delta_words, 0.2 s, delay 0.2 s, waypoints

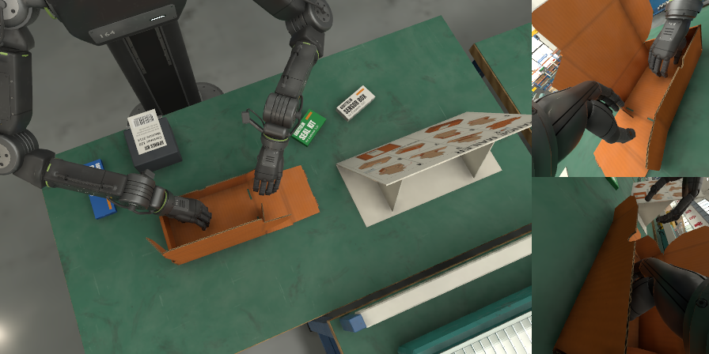R -186 1111 239, 5 96 -27, 100 -2 9, 41, tips 13 12 104, 18 65 105, 3 66 105, -10 66 102, -23 67 92. L -9 1024 323, -10 99 -9, 18 11 98, 42, tips 12 -12 105, 18 -67 106, 3 -67 105, -11 -67 102, -23 -69 92. Base. Camera 1927, 0 95 30, 100 0 0

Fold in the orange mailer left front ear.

R right 1 down 18 near 1 tipaway 0 close 15t504511499i502512501m500501500r500500500l500500500 L right 18 down 10 away 32 tipaway 2 ccw 18 tipleft 11 open 12t500507500i500493500m500493500r500493500l500495500 B500500500
